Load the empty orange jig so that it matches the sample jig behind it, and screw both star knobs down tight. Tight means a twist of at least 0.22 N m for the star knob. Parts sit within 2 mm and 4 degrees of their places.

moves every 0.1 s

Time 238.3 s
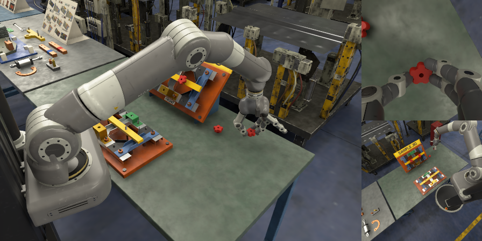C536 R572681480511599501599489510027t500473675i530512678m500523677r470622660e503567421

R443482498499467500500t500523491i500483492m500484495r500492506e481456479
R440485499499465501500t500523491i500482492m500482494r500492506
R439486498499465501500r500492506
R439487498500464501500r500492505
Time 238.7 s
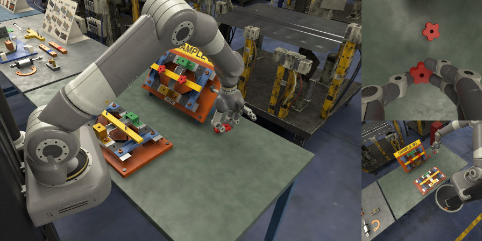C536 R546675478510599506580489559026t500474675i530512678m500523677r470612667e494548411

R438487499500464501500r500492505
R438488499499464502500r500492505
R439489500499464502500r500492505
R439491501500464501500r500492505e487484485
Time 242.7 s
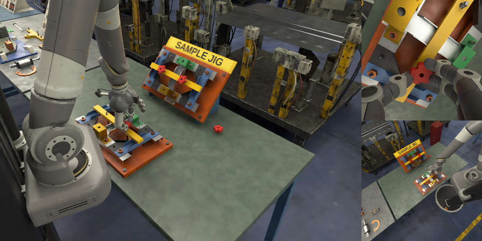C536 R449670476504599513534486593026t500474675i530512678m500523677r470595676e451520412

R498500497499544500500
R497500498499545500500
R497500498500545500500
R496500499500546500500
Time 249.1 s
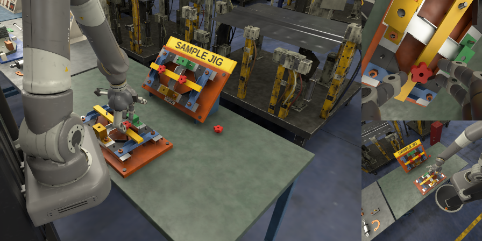C536 R448670477503599513520486597050t500462676i530536678m500535678r470623659e432518416

R502500503500462501500
R501500503500462501500
R500500503500461500500
R500500503500459500500e515503501
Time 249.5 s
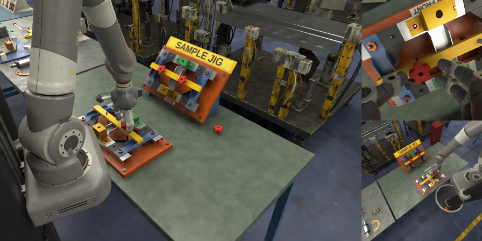C536 R448670478495599512462487591050t500462676i530536678m500535678r470623659e440519416

R499500502500457501500
R498500503500454501500
R498500503500451500500
R498500503500448500500
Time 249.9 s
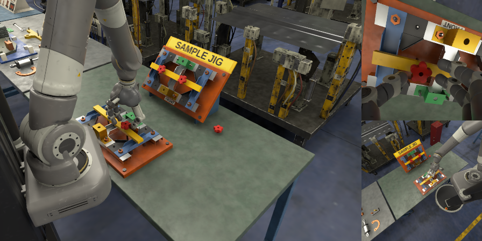C536 R447670479488599506411487543050t500462676i530536678m500535678r470623659e448521417

R496500502500446501500
R496500501500446501500
R496500501500446500500
R497500500500460500500
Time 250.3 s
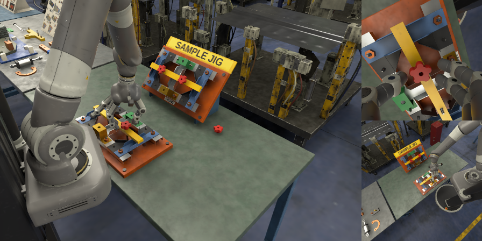C536 R446669480487599495407486465050t500462676i530536678m500535678r470623659e456525420

R499500500500483500500
R500500500500497500500
hold
hold
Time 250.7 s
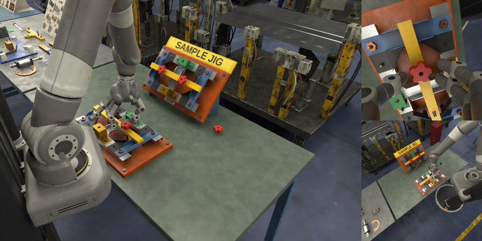C536 R445670479487599494410486458050t500462676i530536678m500535678r470623659e457525420

R500501500500500500500
R500503499500499499500m500498499r500502498
R500504499t500505500i500496500m500494499
Rm500495500
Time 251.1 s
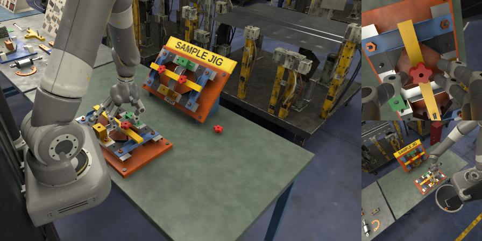C536 R445671479488599493411486457045t500464676i530534678m500532678r470622659e457526421

Rt500505500i500496500m500496500
Rt500505500i500496500m500496500
Rt500505500i500496500m500495500
Rt500505500i500496500
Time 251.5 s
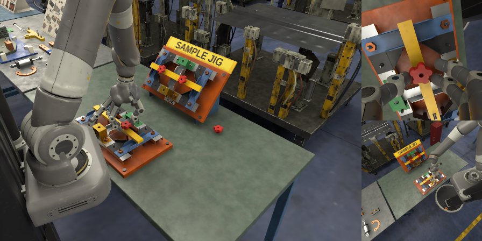C536 R445671479488599493411487457034t500469676i530530678m500527678r470622659e457526421

Rt500505500i500496500m500496500
Rt500500501i500496500m500495500
Rt500499500i500496500
Ri500496501m500501500
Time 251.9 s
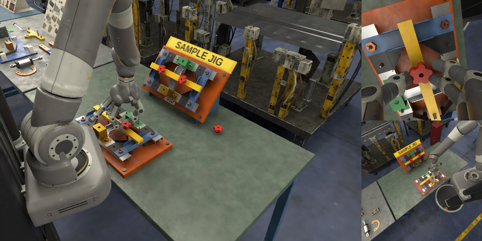C536 R445671479488599493411487457031t500470676i530525678m500524678r470622659e457526421

Ri500496501m500501500
Ri500496500
R501500500500514500500i500494500e494497499
R503500500501537500500i500494500
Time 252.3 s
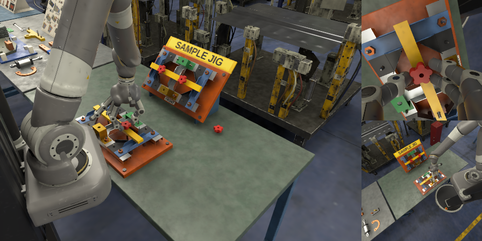C536 R446671479487599496405487472033t500469676i530519678m500525678r470622659e456525421

R504500499501551500500i500495500
R504500498500554500500i500494500
R504500498500554500500i500493500
R503500497501553500500i500493499
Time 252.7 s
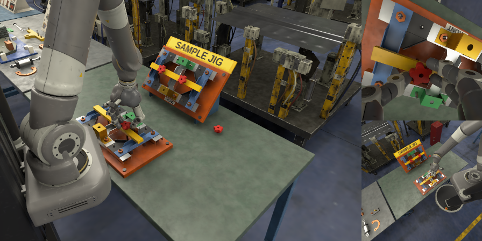C536 R447671479489599507415487551033t500469676i530516680m500525678r470622659e450522418

R503500496501551500500i500492499
R502500496500548500500i500492499
R501500496500545500500t500509497i500491496m500492497r500501499
R501500496500543500500t500518494i500486493m500485495r500498502
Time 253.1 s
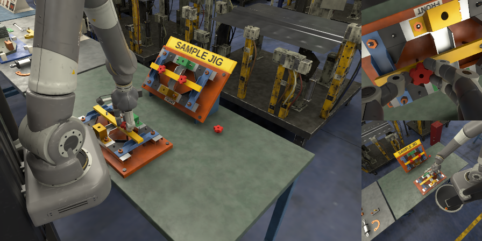C536 R448671478496599513470486594031t500470676i530511679m500524678r470621660e441519417

R500500496500542500500t500525491i500483491m500480493r500494505
R500499497500540500500r500492506
R499499497500539500500i500483492m500480493r500492506
R499499497500539500500r500494504
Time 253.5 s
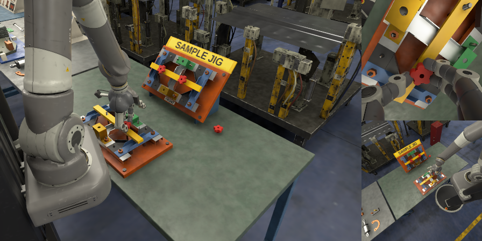C536 R448671477504599513530486594029t500472675i530510678m500524678r470609669e433518417

R498499497500540500500
R498499497500540499500
R498499497500541499500e476501506
R497499498501543500500r500503498
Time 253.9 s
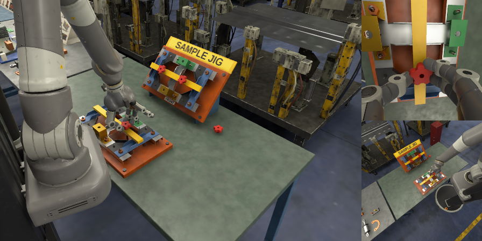C536 R448671476512599508580486559029t500472675i530510678m500524678r470604673e423519420

R497499498501545500500
R497499499500547500500
R496499499500551500500
R496499500500554500500
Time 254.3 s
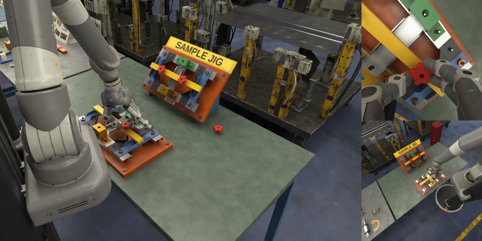C536 R446671475514599498598486489028t500472675i530510678m500524678r470604673e415521424

R496499501500555500500e478509513
R496499501501555499500
R497499502501554499500
R498499503500555500500
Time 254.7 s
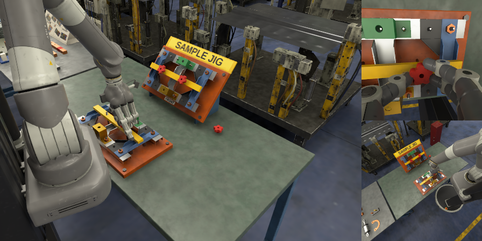C536 R445671476509599489557486419028t500472675i530510678m500523678r470604673e406526430

R498499503500555500500
R499499503500554500500
R500499503500554500500
R501499503500555499500
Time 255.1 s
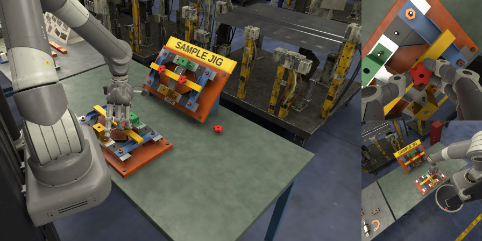C536 R444671478497599486477486404028t500472675i530510678m500523678r470604673e401530436

R502499503500554499500
R503499503501554500500
R503499502501555500500
R503499501500542500500
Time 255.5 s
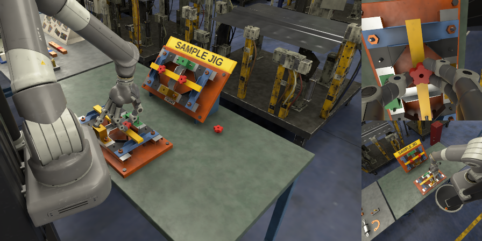C536 R445671479488599493414487451028t500472675i530510678m500523678r470604673e396535440

R501499501499519500500
R500499500
R500499500500500499500
Rt500517494i500487494m500486495r500503498
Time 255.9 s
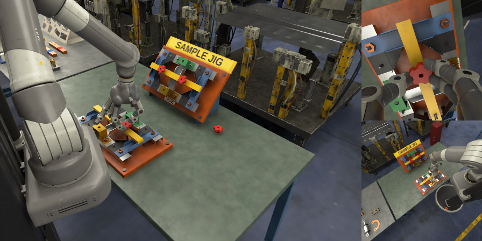C536 R445671479488599494410487459026t500473675i530510678m500522677r470604673e395536441

Rt500515495i500489495m500488496
Rt500508498i500494498m500494498r500502499
Rt500501500i500499500m500499500r500501500
Rt500499500i500501500m500501500
Rt500498500i500502500m500502500
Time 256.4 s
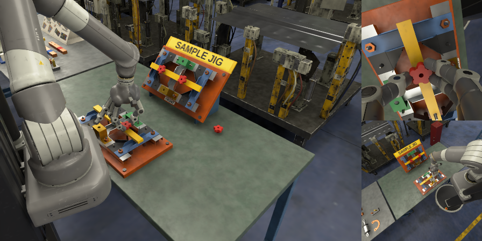C536 R445671479488599494410487459030t500471676i530512679m500524678r470604673e395536440

Rt500497499i500503499m500503499
Rt500492500i500512499m500508500r500506496
Rt500485500i500521499m500510500r500508495
Rt500490501i500523499r500514490
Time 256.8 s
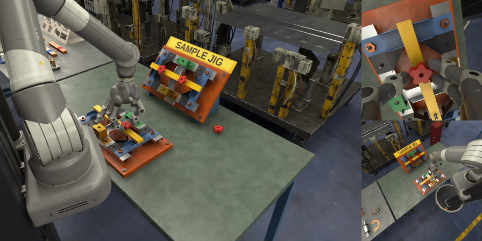C536 R445671479488599494410487459044t500464675i530523678m500531678r470607671e395536440

Rt500497500i500515499r500510493
Rt500503500i500505500r500507495
R500499499500488500500i500500501r500506495
R498497498500465500500r500506495
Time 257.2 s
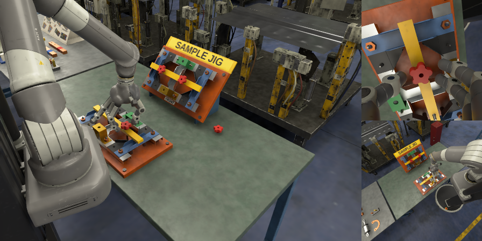C536 R445671479489599493413487452051t500461676i530537678m500535678r470618663e395535440

R497496497500450500500
R496498497499446500500i500499500r500505496
R497499497499446500500r500503497
R499500497500446500500
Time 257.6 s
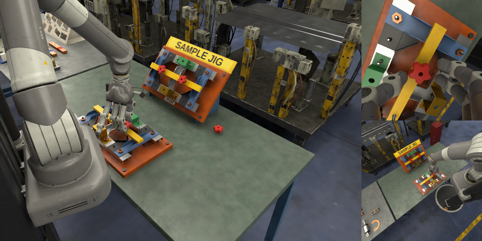C536 R444670478497599487474486405050t500462676i530536678m500535678r470622659e400531436

R499500495500445500500r500503497
R500499495499446500500r500504496
R501499496499446500500
R502500496500446500500r500505496
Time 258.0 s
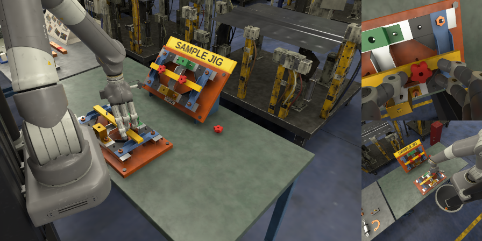C536 R445670476508599488554486417050t500462676i530536678m500535678r470621660e405526430

R502500496500446500500
R503500497500446500500r500503497
R503500498500447500500
R504500499500446500500
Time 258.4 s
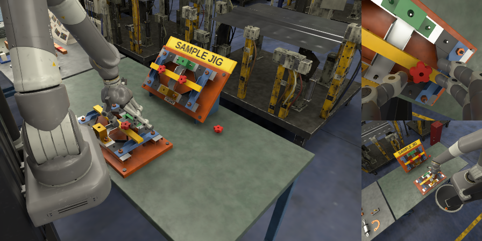C536 R446670475514599498598486484050t500462676i530536678m500535678r470625656e413521424

R504499499500448500500
R504499499500452500500r500499501
R504500500500455500500
R503500501500458500500
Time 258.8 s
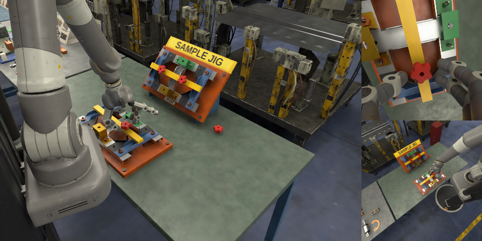C536 R448670475512599508581486556050t500462676i530536678m500535678r470625657e422519419

R503500501500461500500
R502500502500462500500
R502499503500461500500
R502499503500461500500
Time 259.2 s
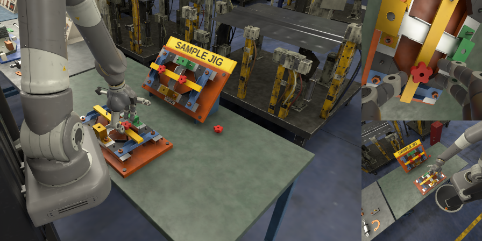C536 R448670476506599513535485593050t500462676i530536678m500535678r470624657e429518417

R502500503500462501500
R501500502499462501500
R500500502499461500500
R500500503500459500500
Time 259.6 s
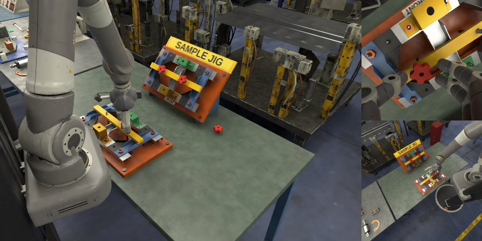C536 R448670478497599513477487596050t500462676i530536678m500535678r470624657e438519416

R500500503500458501500
R499500503500456501500e516504504
R498500504500452500500
R497500503500449500500
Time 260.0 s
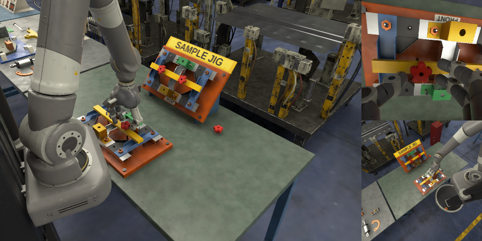C536 R448670479489599508421486560050t500462676i530536678m500535678r470624657e445520417

R497500502500447500500
R497500501499446500500
R496500501499446500500
R496500501500451500500
